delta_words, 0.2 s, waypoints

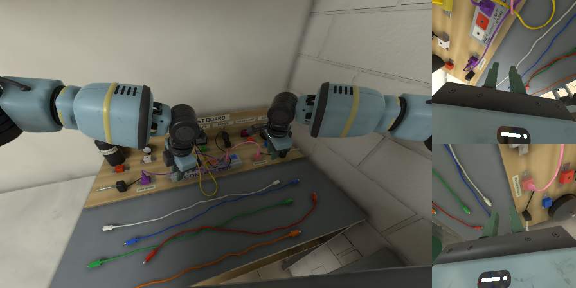R 217 384 403, 15 97 16, -17 -14 98, 24. L -128 383 307, -25 97 7, 57 20 -80, 24. Base. Head -4 40. Camera 523, 0 64 77, 100 0 0

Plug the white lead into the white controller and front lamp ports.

R left 2 down 11 near 14 tipaway 1 ccw 3 tipright 8 L left 39 down 12 near 25 tipnear 5 cw 4 tipleft 7 B500500500 E500499
